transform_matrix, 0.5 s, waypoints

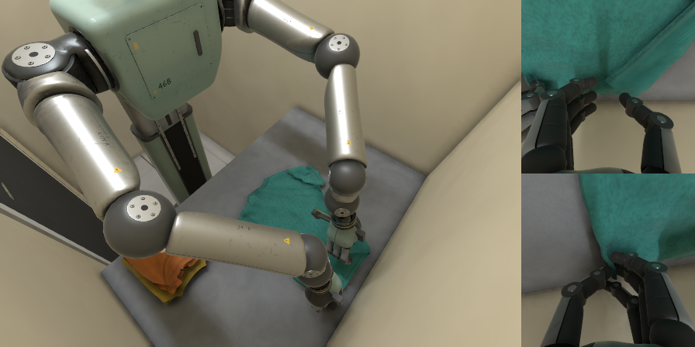R 709 -102 33, 31 10 -95, 3 99 12, 0, tips 0 -2 144, 23 13 144, 0 15 149, -23 -8 143. L 678 42 67, 31 6 -95, 3 100 7, 33, tips 0 26 145, 23 -25 147, 0 -25 147, -23 -25 147. Base. Camera 650 -291 785, -38 42 -82, 76 65 -2
right matrix: -0.951 0.033 0.307 0.709 0.068 0.992 0.102 -0.102 -0.301 0.118 -0.946 0.033; gripper: 0.000; thumb: 0.000 -0.002 0.144; index: 0.023 0.013 0.144; middle: 0.000 0.015 0.149; ring: -0.023 -0.008 0.143
left matrix: -0.949 0.026 0.314 0.678 0.046 0.997 0.056 0.042 -0.311 0.067 -0.948 0.067; gripper: 0.033; thumb: 0.000 0.026 0.145; index: 0.023 -0.025 0.147; middle: 0.000 -0.025 0.147; ring: -0.023 -0.025 0.147
base: 0.000 0.000 0.000

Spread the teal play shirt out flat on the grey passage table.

right matrix: -0.951 0.034 0.307 0.709 0.068 0.993 0.101 -0.102 -0.301 0.117 -0.946 0.033; thumb: 0.000 0.009 0.138; middle: 0.000 -0.001 0.143
left matrix: -0.960 0.035 0.276 0.676 0.033 0.999 -0.013 0.083 -0.277 -0.004 -0.961 0.102; gripper: 0.044; thumb: 0.000 0.032 0.145; index: 0.023 -0.030 0.147; middle: 0.000 -0.031 0.147; ring: -0.023 -0.030 0.147
base: -0.001 0.000 -0.001
